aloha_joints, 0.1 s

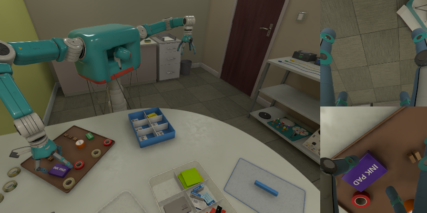R joints 60 101 -101 90 109 -48 -117, 313 -637 53, 0 0 -100, -34 94 0, 59, tips 0 -36 123, 92 0 112, 0 36 123, -96 0 108. L joints 36 94 -20 113 101 -100 123, 363 455 275, 0 0 -100, 0 -100 0, 126, tips 0 73 123, 73 0 123, 0 -73 123, -73 0 123. Torso joints 424. Base. Camera 937 -741 645, -47 68 -56, 82 57 0
[0.631, 1.644, -0.341, 1.976, 1.764, -1.737, 2.144, 1.00, 0.000, 0.073, 0.123, 0.073, 0.000, 0.123, 0.000, -0.073, 0.123, -0.073, 0.000, 0.123, 1.052, 1.755, -1.762, 1.565, 1.902, -0.833, -2.044, 0.47, 0.000, -0.036, 0.123, 0.092, 0.000, 0.112, 0.000, 0.036, 0.123, -0.096, 0.000, 0.108, 0.424, 0.000, 0.000, 0.000]

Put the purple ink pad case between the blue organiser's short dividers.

[0.630, 1.645, -0.340, 1.976, 1.764, -1.737, 2.144, 1.00, 0.000, 0.073, 0.123, 0.073, 0.000, 0.123, 0.000, -0.073, 0.123, -0.073, 0.000, 0.123, 1.009, 1.715, -1.771, 1.535, 1.911, -0.780, -2.053, 0.43, 0.000, -0.031, 0.123, 0.096, 0.000, 0.108, 0.000, 0.032, 0.123, -0.096, 0.000, 0.108, 0.424, 0.000, 0.000, 0.000]
